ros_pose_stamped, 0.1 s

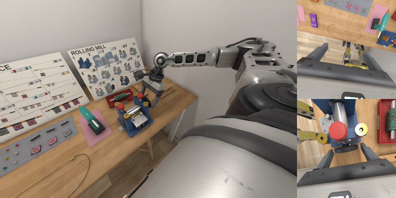R 375 -273 89, 0 40 -92, 100 1 0, 85. L 342 207 351, 0 0 -100, 0 -100 0, 110. Base. Head -40 46. Camera 102 -52 466, 53 -45 -72, -64 -77 0
right_pose: {position: {x: 0.3747, y: -0.2728, z: 0.0889}, orientation: {x: -0.690, y: -0.694, z: -0.143, w: 0.144}}
right_gripper: {position: 0.0849}
left_pose: {position: {x: 0.3425, y: 0.2068, z: 0.3515}, orientation: {x: 1.000, y: 0.001, z: 0.000, w: 0.000}}
left_gripper: {position: 0.1100}
base: {forward: 0.0000, left: 0.0000, turn_left: 0.000}
head: {pan: -0.699, tilt: 0.804}

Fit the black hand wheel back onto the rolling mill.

right_pose: {position: {x: 0.3722, y: -0.2764, z: 0.1233}, orientation: {x: -0.696, y: -0.700, z: -0.116, w: 0.116}}
left_pose: {position: {x: 0.3425, y: 0.2069, z: 0.3514}, orientation: {x: 1.000, y: 0.001, z: 0.000, w: 0.000}}
base: {forward: 0.0000, left: -0.0001, turn_left: 0.000}
